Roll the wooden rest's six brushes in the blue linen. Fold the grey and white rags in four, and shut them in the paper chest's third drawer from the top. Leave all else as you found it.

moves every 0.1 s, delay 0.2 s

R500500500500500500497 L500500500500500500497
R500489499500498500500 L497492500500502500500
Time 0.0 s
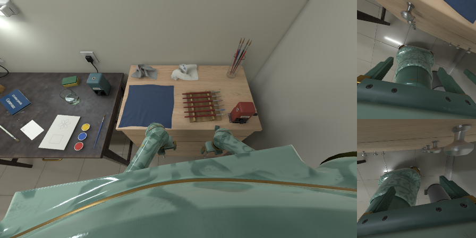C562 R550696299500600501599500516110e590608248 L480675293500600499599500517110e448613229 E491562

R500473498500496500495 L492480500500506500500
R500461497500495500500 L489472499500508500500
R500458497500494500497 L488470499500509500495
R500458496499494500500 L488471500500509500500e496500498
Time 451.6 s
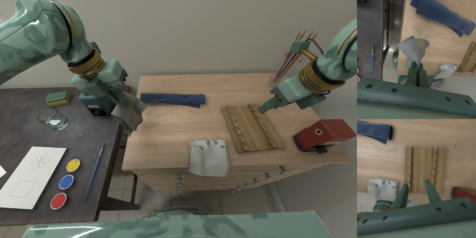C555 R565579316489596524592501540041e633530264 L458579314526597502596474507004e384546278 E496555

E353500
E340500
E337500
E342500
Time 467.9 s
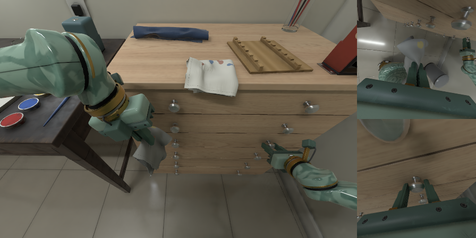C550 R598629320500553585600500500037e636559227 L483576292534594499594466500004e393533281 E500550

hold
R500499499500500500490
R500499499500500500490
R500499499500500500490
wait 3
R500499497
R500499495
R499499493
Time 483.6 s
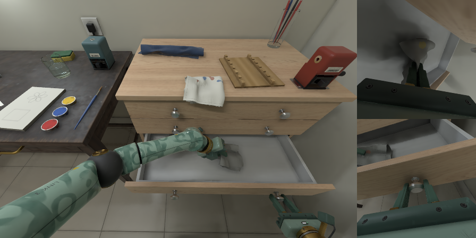C550 R597651275501552585600500499034e636561220 L553645314574567501567426498004e452589280 E500550

L494504500
hold
hold
hold
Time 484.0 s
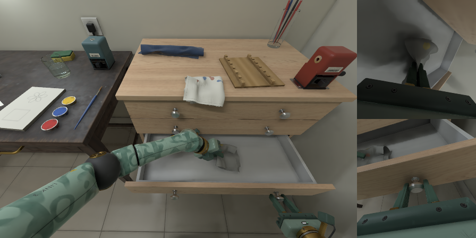C550 R597651275501552585600500499034e636561220 L550648315574567500567426498004e450590279 E500550

hold
L500501499
L499503499
L498504499
L498503499
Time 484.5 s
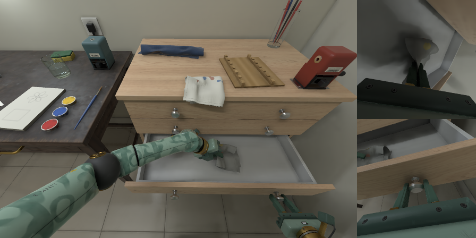C550 R597651275501552585600500499034e636561220 L550649314574567500567426498004e450590279 E500550

hold
L500500500
hold
hold
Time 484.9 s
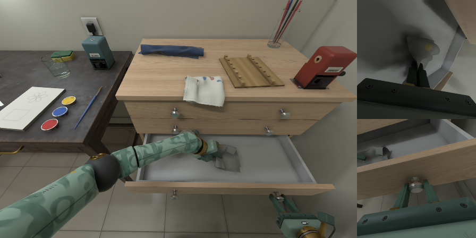C550 R597651275501552585600500499034e636561220 L550650314574567500567426498004e450591278 E500550

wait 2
L500498499500500500510
L501497499500500500508
L502497500
L502497500500500500505
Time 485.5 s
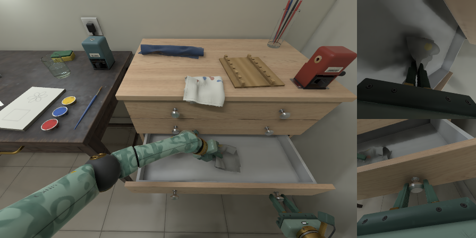C550 R597651275501552585600500499034e636561220 L550650314574567500567426498013e450591278 E500550

L502497499
L502497499501500500511
L502497499
hold
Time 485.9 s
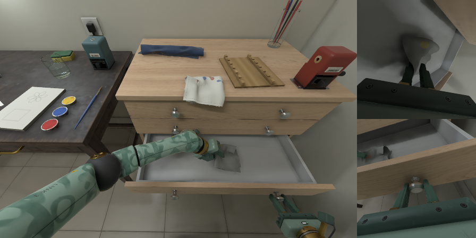C550 R597651275501552585600500499034e636561220 L551649314574567500567426498023e451590279 E500550

L497498499
L494498499500500501500
L491498500
L492498500500500502500
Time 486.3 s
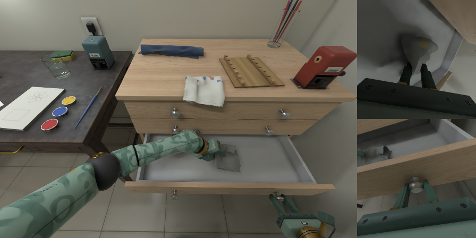C550 R597651275501552585600500499034e636561220 L550648314574568501568426498023e449590279 E500550

L491499500
L492498499500500502500
L491498499500500502500
L492497500500500503500
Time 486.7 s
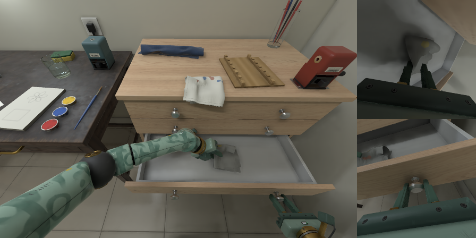C550 R597651275501552585600500499034e636561220 L547648314572569501569428498023e447590280 E500550

L492496500500500503500
L492495499500500503500
L492496499500500503500
L493495499500500504500
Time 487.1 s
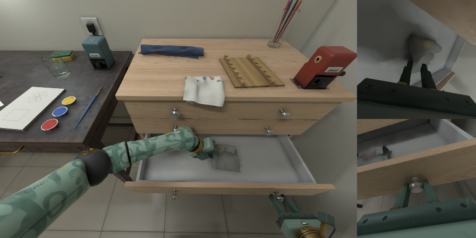C550 R597651275501552585600500499034e636561220 L543647315569572501572431498023e444589281 E500550

L493490498501500507500
L494483496502500509500e497482514
L495480496503500511500
L495479496504499511500
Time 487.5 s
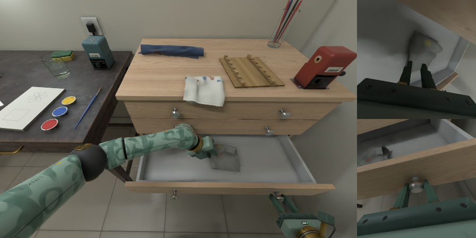C550 R597651275501552585600500499034e636561220 L540644314564577502577436498023e441586283 E500550

L495479495504499511500
L495479495504499511506
L494476495504499510500
L493474494505499509505
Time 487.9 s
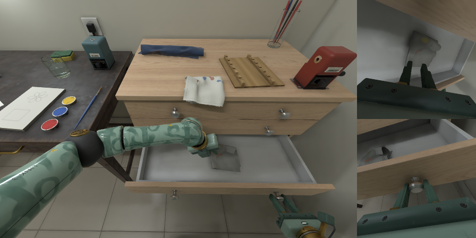C550 R597651275501552585600500499034e636561220 L538635312551586507586449496023e441578289 E500550

L492472493505499509500
L493472493505499508506
L492471494505499508500
L493474494505499508500
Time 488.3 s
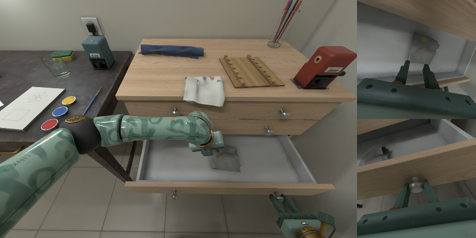C550 R597651275501552585600500499034e636561220 L535624310539591514592461494040e442569293 E500550

L496483496503500505500
L499493497
hold
hold
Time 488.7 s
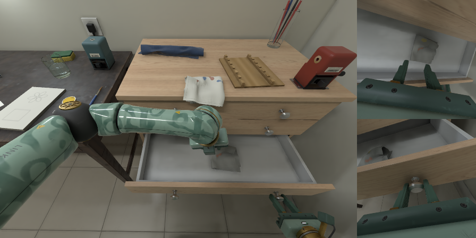C550 R597651275501552585600500499034e636561220 L532616308531593519595470493040e443560297 E500550

hold
hold
hold
L501499499
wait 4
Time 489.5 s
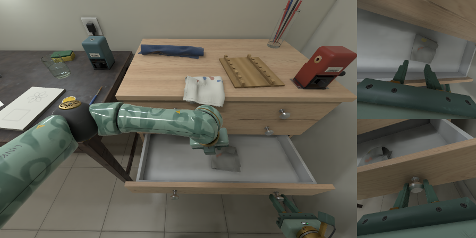C550 R597651275501552585600500499034e636561220 L533616308531593519595470493040e443560297 E500550

R500500496 L498499499 B500498500
R497500496 L495499499 B500496500
R495500495 L493500500 B500493500
R493500496 L492500500 B500491500
R491500495 L490500500 B500490500
R489500496 L488499499 B500488500
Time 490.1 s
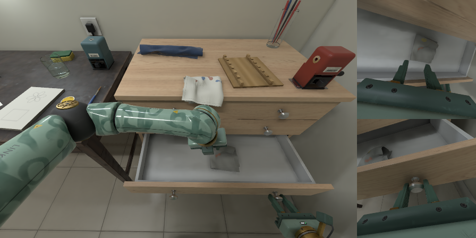C550 R596651275501552585600500499034e636562220 L531616308531593519595470493040e442560297 E500550

R488500496 L486499499 B500487500
R486500496 L486499499 B500485500
R485500496 L485499500 B500485500
R485500496 L484499499 B500484500
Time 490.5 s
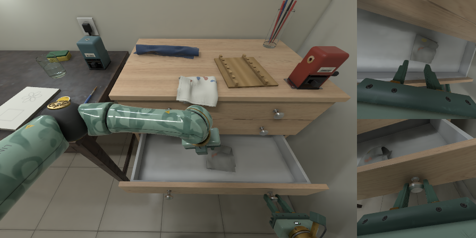C550 R591651275501552585600500499034e634565219 L526616308531593519595470493040e437560297 E500550

R484500496 L483499500 B500484500
R484500496 L484500499 B500483500
R484500496 L485500499 B500484500
R485500496 L485500499 B500485500
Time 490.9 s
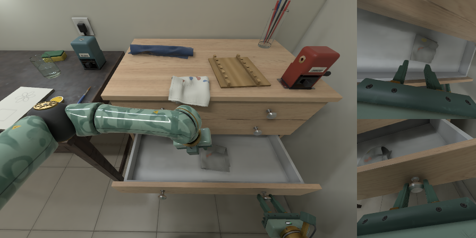C550 R584650275502552585600499499034e633569219 L519616308531593519595470493040e430560296 E500550

R486500496 L485499500 B500486500
R487501496 L487499500 B500486500
R489501496 L489499499 B500488500
R491501496 L490499499 B500490500
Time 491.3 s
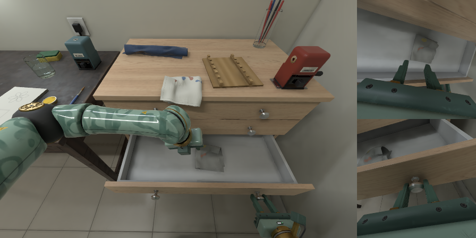C550 R578650275502552585600499498034e630574218 L513616308531593519595470493040e424560295 E500550

R493501496 L491500500 B500492500
R495501496 L494499500 B500494500
R497501496 L497499500 B500496500
L498499499
